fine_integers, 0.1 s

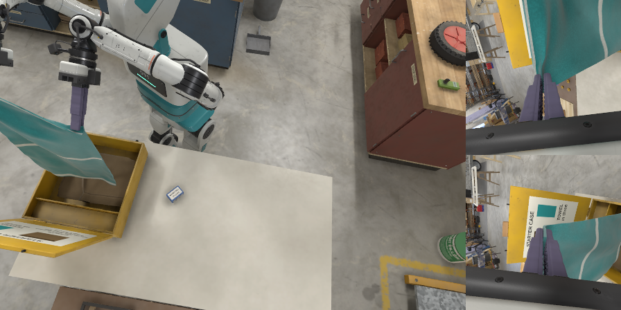R 597 -122 601, 71 38 -60, -52 -28 -80, 3. L 480 104 598, 71 38 -59, -52 -29 -81, 4. Base. Camera 586 634 1330, -39 -17 -90, -60 79 11
59677,-12195,60050,-19528,11681,-5927,329,48024,10352,59771,-19522,11623,-5971,437,0,0,0

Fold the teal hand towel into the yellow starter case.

60501,-11737,59449,-19517,11682,-5930,9,48860,10910,59178,-19574,11668,-5892,0,1,-1,-2
